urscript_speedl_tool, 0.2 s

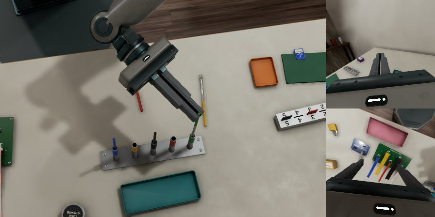R -497 1083 395, 0 100 0, 94 0 34, 128. L 119 1052 416, 71 16 -69, -70 -1 -72, 5. Camera 1258, 5 93 37, 100 -5 0

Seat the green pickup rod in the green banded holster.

speedl(in_tool([0.000, 0.000, 0.000, 0.00, 0.00, 0.00]), a=5) # right
rq_move(0) # right
speedl(in_tool([-0.068, 0.001, 0.010, 0.00, 0.00, 0.00]), a=5) # left
rq_move(255) # left
